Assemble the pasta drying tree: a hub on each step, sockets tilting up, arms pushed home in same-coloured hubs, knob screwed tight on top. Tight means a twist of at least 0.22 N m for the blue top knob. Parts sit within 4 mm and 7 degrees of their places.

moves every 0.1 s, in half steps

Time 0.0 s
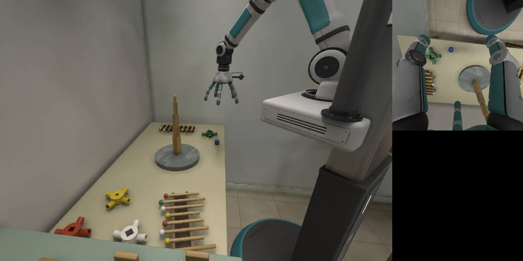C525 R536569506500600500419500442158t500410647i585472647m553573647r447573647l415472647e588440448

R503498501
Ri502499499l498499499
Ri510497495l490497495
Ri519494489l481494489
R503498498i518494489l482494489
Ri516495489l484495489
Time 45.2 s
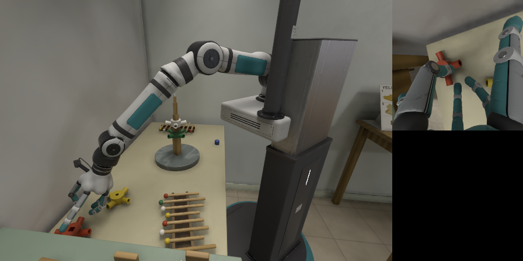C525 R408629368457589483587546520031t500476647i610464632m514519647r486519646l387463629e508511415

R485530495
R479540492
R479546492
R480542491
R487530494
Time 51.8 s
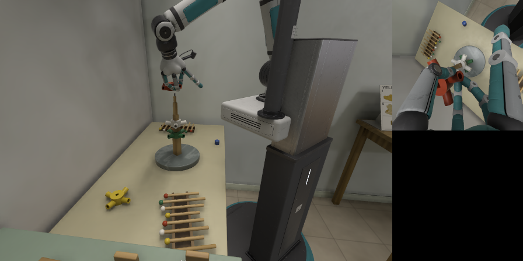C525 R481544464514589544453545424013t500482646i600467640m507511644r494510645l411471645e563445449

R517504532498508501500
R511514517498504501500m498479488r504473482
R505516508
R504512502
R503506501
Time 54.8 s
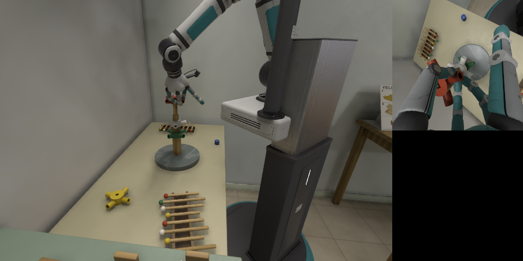C525 R482563466509588546449544426013t500482646i600467640m508511644r493510645l411471645e558446449

R502502503m504479490r500472483
R499502503
R500502500
hold
R503500501
hold
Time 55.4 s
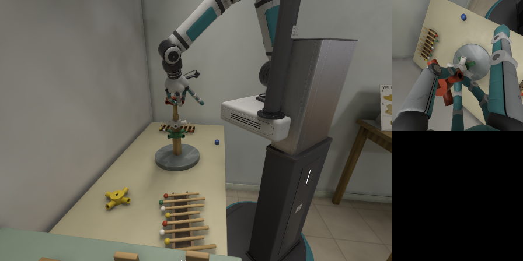C525 R482564466509589546449544426013t500482646i600467640m508511644r493510645l411471645e557447449

hold
Rt500532475m505479490r499472482
R503500501
R503506501
R503516501
R502532499r498472483
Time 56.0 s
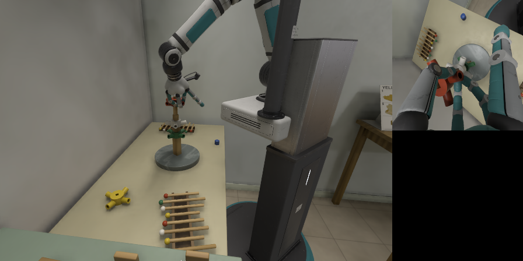C525 R482566466510588546449544426013t500481646i600467640m508510644r493510645l411471645e556447449

R502546499498502501500
R503548501
R501542502
R501528502
R503516501
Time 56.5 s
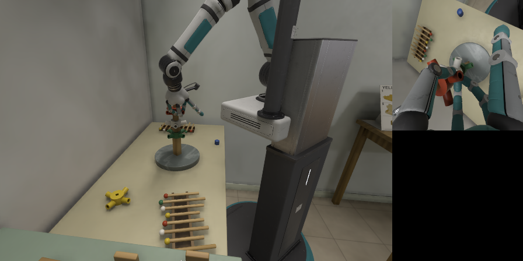C525 R482577466510589545449543426013t500481646i600467640m508510644r493510645l411471645e549450448

R503508501
hold
hold
R503498501500502500500t500526482m501485493r501479488
Rt500510495m500495498r501493497
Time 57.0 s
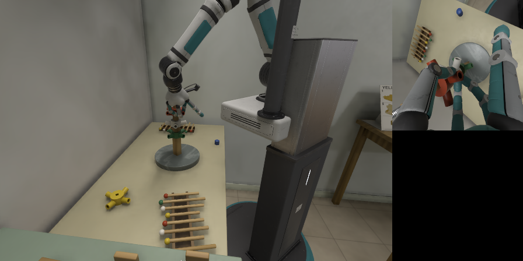C525 R482578466510589545448543426013t500481646i600467640m508511644r493510645l411471645e548450448

Rt500499500m501500500r499500500
Rm501500500r499500500
Rm501500500r499500500
Rt500500499m501501500r498500500
R500490496500498500500t500498500m503502500r497502500
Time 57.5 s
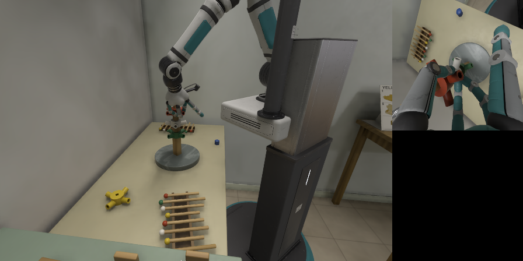C525 R482578466510589545448543426018t500478646i600467640m509512644r493512645l411471645e548450448

R499478491t500495500i504499497m505506501r494506500l492497496
R498460482t500495500i508498493m506507502r492508501l487496492
R497450476t500497500r495507501l487496492
R498456478t500500501l487496491
R500470486t500502501i506498495l491497493
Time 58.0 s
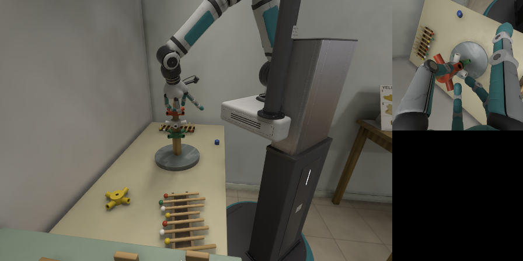C525 R481569462510589545449543426033t500473646i603467638m514519646r486520646l398467637e553448447

R500484493t500502500l493498495
Ri511497491l495498496
Ri509497492m500501500
Rl496499497
R503500501498502501500i503499497m499500500r500499500
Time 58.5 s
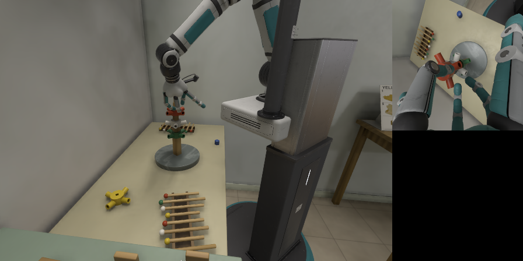C525 R481567461510589545449543426033t500476647i612464630m515520646r486520646l389464631e554448447

R499502494498506501500t500503499m499498500r501499500l499500499
R495506484499512503500t500501500m500499500r500500501l500500499
R490512469499522506500t500503499m499498499r501499499l501500500
R487518452497534511500t500499500i503499497m500501500r500500501l499500499
R478526434497548514500l499500500
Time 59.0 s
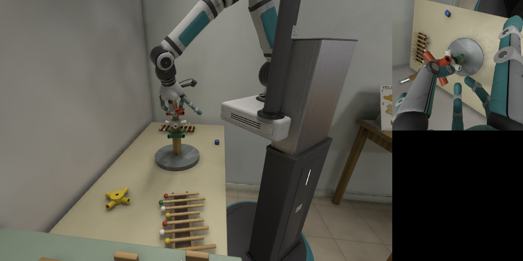C525 R478570452514590541432539438030t500477646i610464631m514519646r486519646l388464629e549450445

R471532424495560515500t500498501r500500501
R460538421494568513500
R450540423494574513500
R441544431494578509500
R435544437493580507500
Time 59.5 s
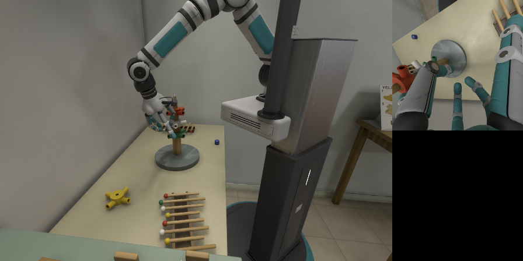C525 R465581431526593524404529494032t500476647i611464631m514520646r486519647l387464629e532462438

R428546446493582507500
R424548450493582507500
R422552459492582505500
R421556464491582508500
R421560471489580509500
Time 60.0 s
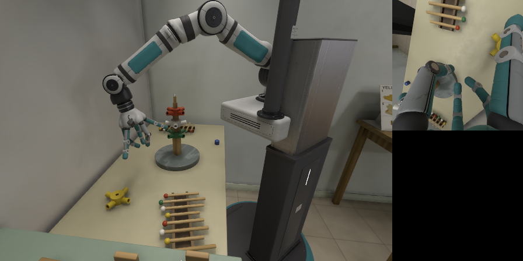C525 R444596418529596496425525561032t500476647i611464630m514520646r486519647l387464629e514481438

R421560476489580509500
R421562479486582508500
R422564480484580508500
R424564484480578505500
R427562484478574502500
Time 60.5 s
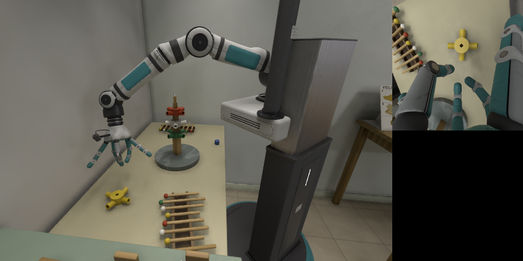C525 R423613411511594467482535592032t500476647i611464630m514520646r486519647l387464629e504499442

R436554488480562498500
R448546488483550499500
R467544485488534500500
R484544482493518500500
R494534483
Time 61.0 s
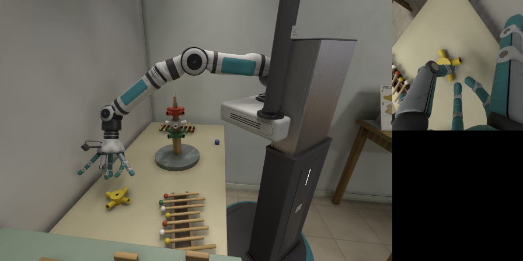C525 R412626406501589454514545588032t500476647i611464630m514520646r486519647l387464629e499516444

R500522488498502501500
hold
hold
hold
hold
R502506496
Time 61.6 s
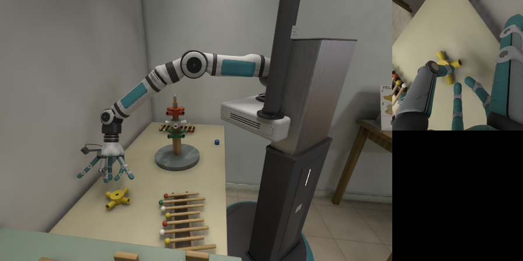C525 R412628405500589454514545588032t500476647i611464630m514520646r486519647l387464629e499518444

R504516491
R504530483
R502540477
R501544476
R502540477
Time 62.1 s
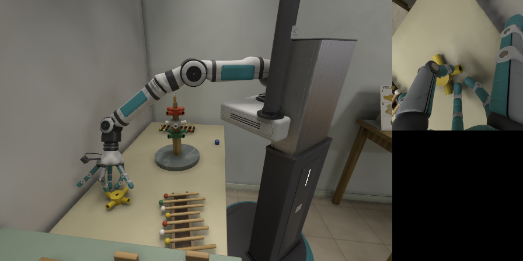C525 R412637401501589454514545588032t500476647i611464630m514520646r486519647l387464629e498527441

R504528483
R503518489t500502500i501500499m500499501r501498500
Rt500506500m498497501r503495500
Rm498497501
Rt500506500i502499498m498497501r504495500
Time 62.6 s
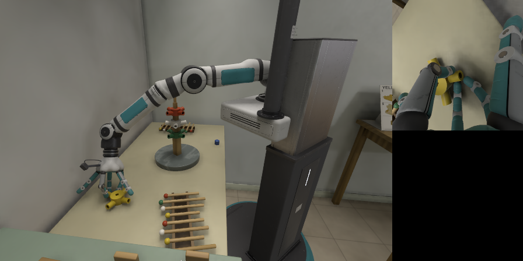C525 R412642398500589454514545588024t500480647i610464632m512516646r488516647l387464629e498533440

Rt500506499m497496500r504495499
Rt500500499m500501500r504495499
Rt500503499m499499500r501498499
Rt500515492i499500500m493490494r507490493l502500501
Rt500528482i497501503m486482486r513482485l504501504
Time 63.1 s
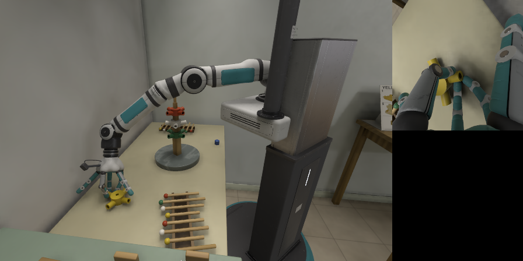C525 R412642398500589454514545588018t500482647i611464631m511515647r491513647l388464630e498533440

Rt500534474i494502505m483476479r517476478l506502505
Ri494502505r516476480l506502505
Ri494502505m486476481r514476480l506502505
Rt500531476i494502505m487476482l506502505
Rl506502504
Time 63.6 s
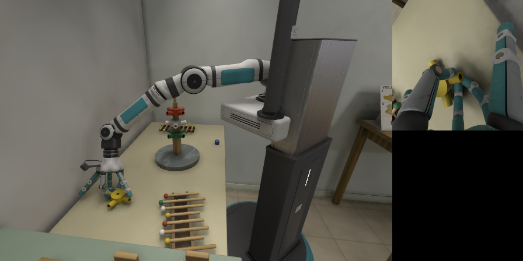C525 R412642398500589454514545588014t500484646i603466638m508514645r493513645l396466637e498533440

Rr513475480l506502504
R503494501m488476482r513475481l505502504
R503486501r512475481l506502504
R504474500
R502460499m488476482l501500500
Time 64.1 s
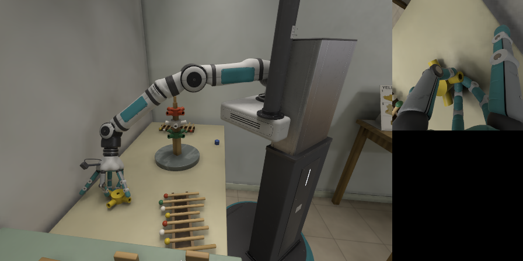C525 R412641399500589454514545588014t500484646i600467640m508513645r493513646l403469642e498530440

R502456499r512474480l501500500
R503466501
R504480500r511474480l503501501
Rm489475482l504501502
hold
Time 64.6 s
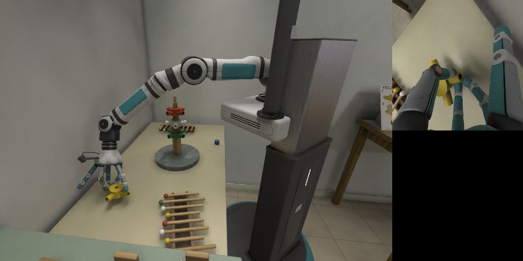C525 R412633398500589454514545588014t500484646i600467640m508513645r493513646l407470643e499524440

Rl504501502
R503496501
Rr510473480
hold
R504496500
hold
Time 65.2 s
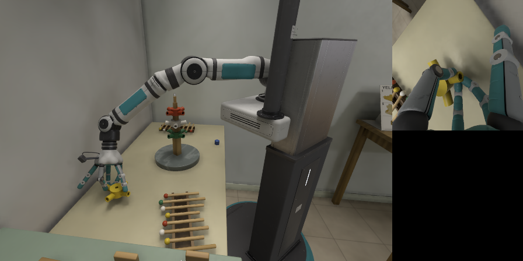C525 R412633398500589454514545588014t500484646i600467640m509513645r493512646l411471645e499524440

hold
Rm490475483r509473481
hold
R503496501
R505492504
R507486512498500501500
R513474520499498503500
R520464532499498503500r508472481
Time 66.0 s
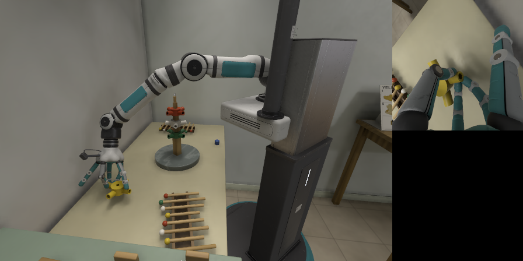C525 R413631400500589454514546588015t500484646i600467640m509513645r493512646l411471645e499519441

R525448548499498503500
R532436563498496504500
R537422571498496504500
R542416580499496506500
R545412583
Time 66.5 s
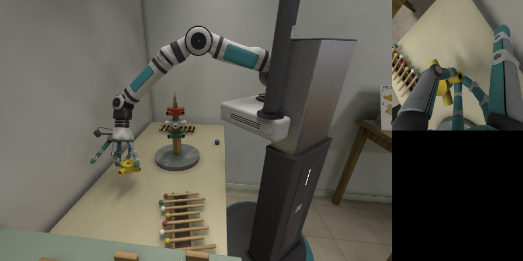C525 R421613417497588452509548587014t500483646i600467640m509513645r493512646l411471645e505495450

R545410583499500503500m491475483r507472481
R545410580500506500500
R549410578501512497500
R552408576502522492500
R553406573503532489500
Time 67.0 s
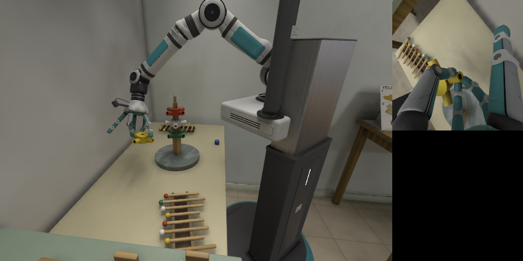C525 R434590439493588453517548586015t500483646i600467640m509513645r492512646l411471645e519473460

R555406569502542485500
R557408566501552483500m492475483
R559410560502564480500
R558412556501570478500
R561414556499572479500
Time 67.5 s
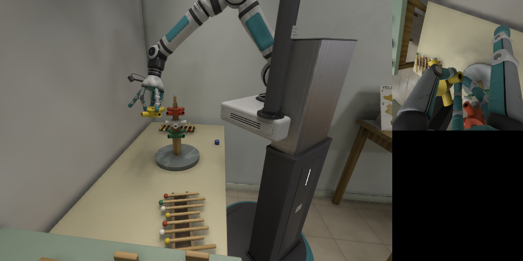C525 R448566456483590460564541565015t500483646i600467640m509513645r492512646l411471645e542454463

R566418560498572485500
R568424564499564491500t501532475m493475484r506472481
R568432568498552497500
R564446569500534504500
R558460567504518510500
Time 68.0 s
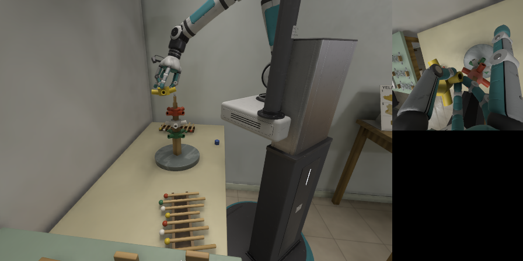C525 R465548474469590470590538523015t500483646i600467640m509513645r492512646l411471645e568444460

R549472559506508510500
R541480550505502508500
R529496536504500507500
R518510522
R508516509501500502500
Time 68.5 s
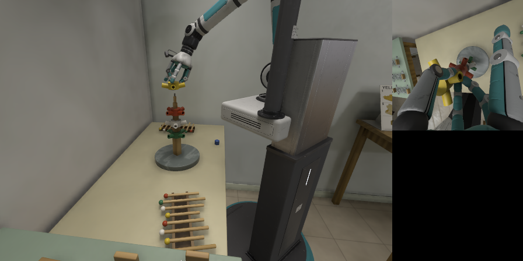C525 R474545486462589475587544521015t500483646i600467640m509513645r492512646l411471645e577442458

R505516504m494475484r505472482
R504510500
hold
hold
hold
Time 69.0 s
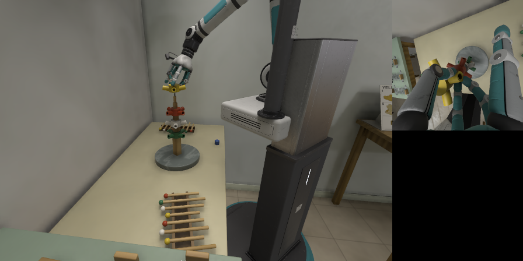C525 R474548486461589475587544522015t500483646i600467640m509513645r492512646l411471645e576442458

R503508501498498501500
R506518501
R506524501498498501500
R503520501
R502514499
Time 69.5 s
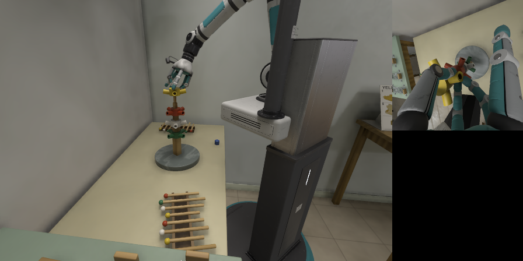C525 R474553486461588473587545522015t500483646i600467640m509513645r492512646l411471645e574443460

R502506499
R503502498t501533475m495475485r504472482
hold
R504502500
R504502502
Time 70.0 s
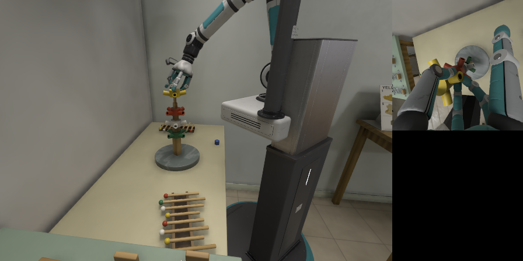C525 R474554486461588474587545522015t500483646i600467640m509513645r492512646l411471645e573443460

R502502503
R501502502
hold
R503500498
R503500498
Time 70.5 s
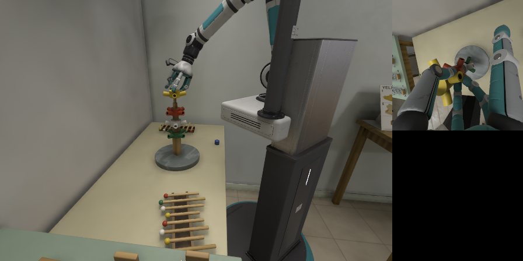C525 R474555486461588473587545522015t500483646i600467640m509513645r492512646l411471645e573443461

hold
hold
R503498501
hold
R503500501
hold
hold
Rt501533474m496475485r503472482
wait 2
R503504501
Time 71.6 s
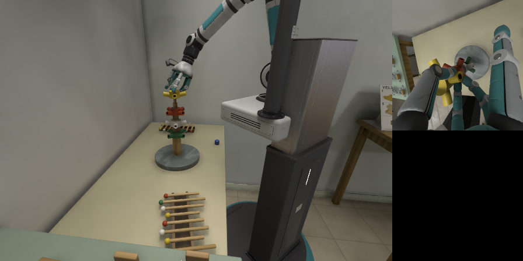C525 R474555486461588474587545523015t500483646i600467640m509513645r492512646l411471645e572443461

R503512501
R503522501
R503526501
R504522500
R503514501
